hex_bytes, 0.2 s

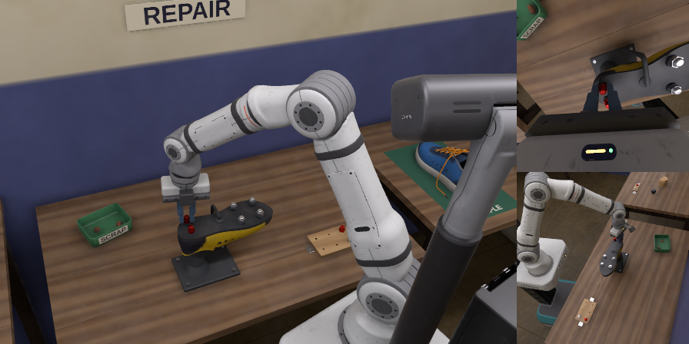R -132 862 881, -1 100 0, 98 1 20, 15. Base. Camera 1057, 4 63 78, 100 -6 0

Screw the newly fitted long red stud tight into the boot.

8038078017FB809C66FFF800800800
